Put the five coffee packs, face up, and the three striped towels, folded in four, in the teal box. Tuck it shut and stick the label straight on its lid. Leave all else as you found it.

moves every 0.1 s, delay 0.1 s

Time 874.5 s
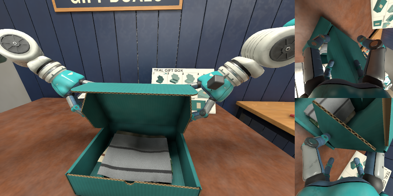C522 R530539318441576528507470595086t500450623i550500623m500550623r451500623e621465275 L458539325564575519508470595086t500549623i550500623m500450623r450500623e370494265 E500522

R499502494506500499500 L500502494505500499500r502500501
R499502494506500499500 L500502494506500499500
R499502495506500499500 L500501495506500500500m500501500
R499502495506500499500 L500502495506500500500
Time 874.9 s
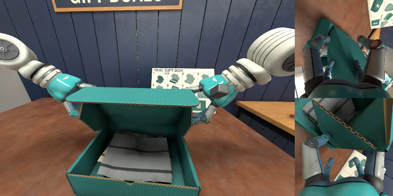C522 R530540316441573535507462592086t500450623i550500623m500550623r451500623e623470274 L458540323564572525508462592086t500549623i550500623m500450623r450500623e368494262 E500522

R500502495506500499500e505511497 L500502495506500499500r501500500
R500502495506500500500e504512497 L500502495506500499500
R499503495506500500500 L500503495506499499500
R499503494506500499500 L500503495506499500500
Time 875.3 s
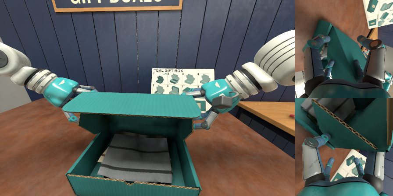C522 R530542314442570541507454589086t500450623i550500623m500550623r451500623e625476272 L458541321565569531507454588086t500549623i550500623m500450623r451500623e366496259 E500522

R499502495506500499500 L499502495506500500500
R499503495506500499500 L499503495506500499500
R500502496506500499500 L500502496505500499500
R499502497504500500500 L500501497504500500500
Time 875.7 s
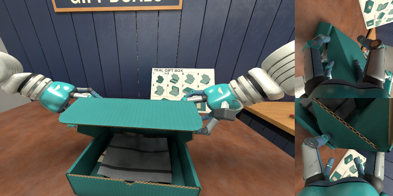C522 R530543312443567547506446584086t500450623i550500623m500550623r451500623e627481271 L458543319566566537506446584085t500549623i550500623m500451623r451500623e365497256 E500522

R500501497503500500500 L500501497503500500500r501500500
L500501498502500500500r500500499
R499500499501500500500 Lr500500499
R499499499501500500500 L501499499
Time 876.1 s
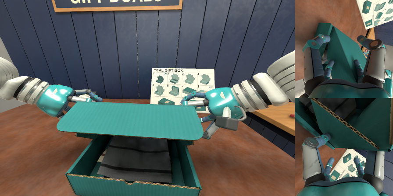C522 R530544312443565550506443582086t500450623i550500623m500550623r451500623e627483270 L458543318566564540507443582085t500549623i550500623m500451623r450500623e364498255 E500522

Lr501500501
Lm500500499
hold
R500500499501500500500 L500500499501500499500
R500501498502500500500 L500501498503500499500
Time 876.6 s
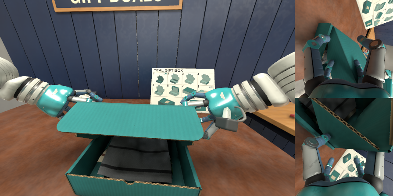C522 R530544312443565550506442582086t500450623i550500623m500550623r451500623e627484270 L458543318566564540507443582085t500549623i550500623m500451623r450500623e364498255 E500522

R500501497504500500500 L500501497504500500500
R500502497504500499500 L500502496504500500500m500499501
R500503496505500499500 L500502496504500500500
R500503496506500499500 L499503496505500499500
